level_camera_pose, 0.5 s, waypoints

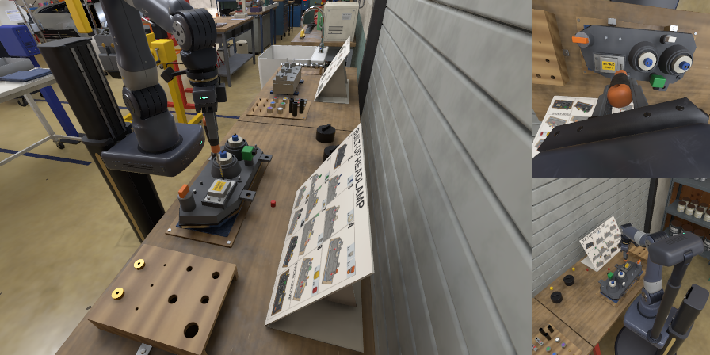R -145 300 573, 0 100 1, -13 -1 99, 32. Base. Camera 1417, -2 63 78, 100 3 0
R464575393500600501487499599032 B500500500

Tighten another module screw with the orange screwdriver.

R464575392499600500407499537000
